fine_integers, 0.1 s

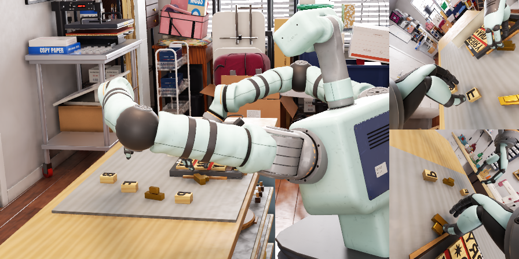R 490 70 57, 0 0 -100, 45 89 0, 28, tips 13 19 104, 18 59 106, 3 60 105. L 581 239 121, 0 0 -100, -68 73 0, 27, tips 12 -19 104, 17 -59 105, 3 -59 105. Base. Camera -658 1323 617, 66 -71 -26, -74 -67 -3
48994,6969,5675,7207,30566,-42,2752,1300,1920,10449,1751,5894,10553,338,5970,10505,58087,23936,12108,-11550,29204,-47,2717,1237,-1896,10434,1736,-5880,10533,299,-5865,10529,0,0,0

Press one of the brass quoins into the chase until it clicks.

48949,6926,5687,7205,30565,-49,2884,1298,1765,10448,1753,6041,10554,339,6033,10550,58095,23972,12092,-11555,29205,-44,2752,1196,-1898,10382,1733,-5874,10535,301,-5873,10526,6,20,-3
